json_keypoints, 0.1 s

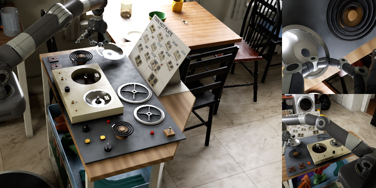R 685 422 932, 0 1 -100, -72 69 0, 0, tips 0 -15 158, 30 118 163, 0 8 159, -30 118 163. Base. Camera -41 -1405 2050, 40 70 -59, 89 -45 8
{"arm": {"points": [684.2, 420.9, 1052.3, 691.8, 414.7, 932.3, 677.3, 428.4, 932.3], "thumb": [0.0, -14.6, 158.3], "index": [30.3, 118.2, 162.7], "middle": [0.0, 8.3, 159.1], "ring": [-30.3, 118.2, 162.6]}, "base": [0.0, 0.0, 0.000]}

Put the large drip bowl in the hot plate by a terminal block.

{"arm": {"points": [684.8, 420.2, 1054.5, 692.3, 413.7, 934.5, 677.8, 427.5, 934.5], "thumb": [0.0, -11.2, 156.5], "index": [30.3, 119.4, 161.5], "middle": [0.0, 5.5, 158.1], "ring": [-30.3, 119.5, 161.4]}}
